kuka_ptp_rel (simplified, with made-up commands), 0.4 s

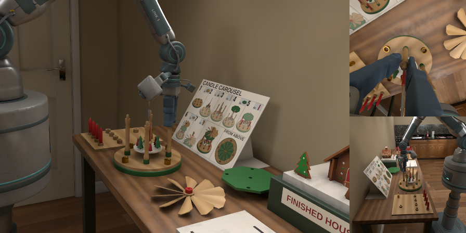R joints 19 44 104 -1 32 -143, 546 -176 144, -1 -1 -100, -82 -57 1, 16. Torso joints 375. Base. Camera -234 -1080 481, 64 72 -25, 75 -66 5

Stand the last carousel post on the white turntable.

PTP_REL {A1 -0.02, A2 0.23, A3 -0.10, A4 0.03, A5 -0.09, A6 0.00}
GRIP(9.2)
